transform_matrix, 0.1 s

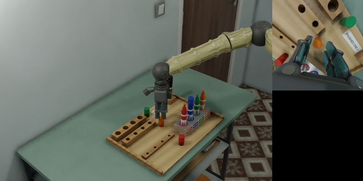R 810 -93 91, -1 0 -100, 46 -89 0, 40. Camera 42 979 1105, 54 -63 -56, -77 -64 -3
matrix: 0.890 0.457 -0.006 0.810 0.457 -0.890 -0.005 -0.093 -0.007 0.001 -1.000 0.091; gripper: 0.040

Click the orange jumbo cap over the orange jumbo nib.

matrix: 0.890 0.456 -0.005 0.810 0.455 -0.890 -0.004 -0.093 -0.007 0.001 -1.000 0.089
